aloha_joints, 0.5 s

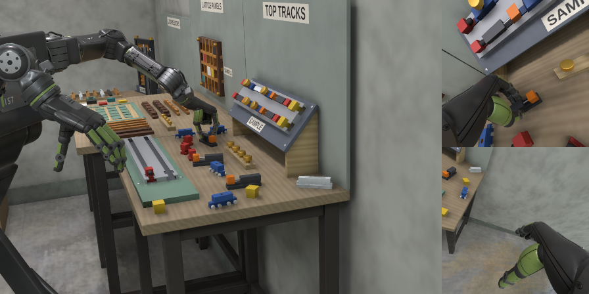R joints 59 65 -39 107 -107 79 -164, 501 -319 205, 0 1 -100, 96 29 0, 96, tips 15 -12 123, 21 106 124, 4 106 125, -13 107 122, -28 104 102. L joints 92 92 -116 113 38 -61 89, 393 519 30, 2 2 -100, -68 -73 -3, 15, tips 15 -29 124, 24 -60 125, 6 -59 125, -10 -41 66, -21 -39 60. Torso joints 433. Base. Camera 1094 -1170 516, -35 89 -28, 94 35 -6
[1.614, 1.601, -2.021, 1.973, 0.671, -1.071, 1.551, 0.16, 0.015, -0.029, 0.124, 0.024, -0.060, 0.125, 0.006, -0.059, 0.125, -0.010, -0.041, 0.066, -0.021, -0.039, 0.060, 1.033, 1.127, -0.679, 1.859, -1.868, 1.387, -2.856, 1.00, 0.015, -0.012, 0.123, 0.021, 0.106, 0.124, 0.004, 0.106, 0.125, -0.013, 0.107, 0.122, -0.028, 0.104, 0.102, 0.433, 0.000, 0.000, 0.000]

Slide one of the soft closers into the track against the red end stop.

[1.636, 1.617, -1.980, 2.009, 0.706, -1.126, 1.514, 0.00, 0.017, -0.052, 0.116, 0.022, -0.051, 0.121, 0.005, -0.048, 0.120, -0.010, -0.041, 0.061, -0.020, -0.040, 0.055, 1.032, 1.129, -0.678, 1.861, -1.867, 1.386, -2.856, 1.00, 0.015, -0.012, 0.123, 0.021, 0.106, 0.124, 0.004, 0.106, 0.125, -0.013, 0.107, 0.122, -0.028, 0.104, 0.102, 0.433, 0.000, 0.000, 0.000]
